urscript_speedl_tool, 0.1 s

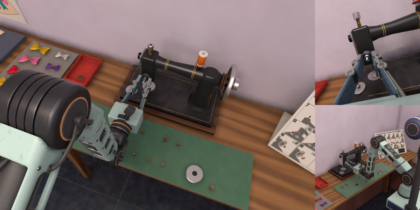R -13 610 487, 32 1 95, 95 1 -32, 23. Base. Camera 750, 5 84 54, 100 -6 0

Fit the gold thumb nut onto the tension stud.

speedl(in_tool([0.003, -0.002, -0.020, 0.00, 0.00, 0.00]), a=5)
rq_move(212)
set_base([0.000, 0.000, 0.00])
